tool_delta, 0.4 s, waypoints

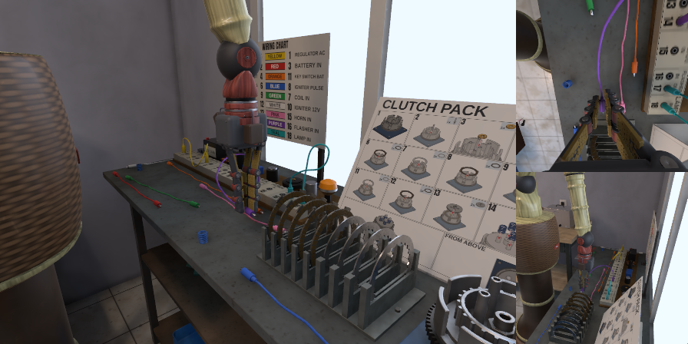R -35 261 596, 0 100 -4, 78 3 63, 11. Camera 330, -1 31 95, 100 3 0

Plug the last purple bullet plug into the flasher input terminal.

R511509466505542547489
